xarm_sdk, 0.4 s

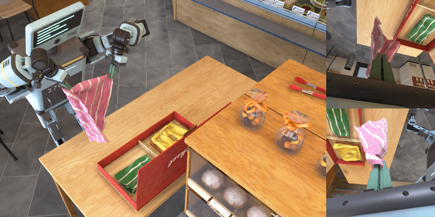R 445 -105 498, 0 38 -93, -94 -31 -12, 2. L 442 137 428, 5 -46 -89, 100 6 2, 2. Base. Camera 1583 -533 1433, -54 48 -69, 68 73 -2
right.set_servo_cartesian([445.3, -105.3, 497.8, -172.5, 20.9, -69.2])
right.set_gripper_position(15)
left.set_servo_cartesian([441.6, 137.2, 427.8, 178.5, 27.3, 92.6])
left.set_gripper_position(15)
base.move(0.0, 0.0, 0.0)

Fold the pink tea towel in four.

right.set_servo_cartesian([447.4, -112.6, 470.2, -173.5, 26.4, -76.0])
right.set_gripper_position(0)
left.set_servo_cartesian([444.4, 146.4, 459.5, 179.8, 17.1, 90.3])
left.set_gripper_position(3)
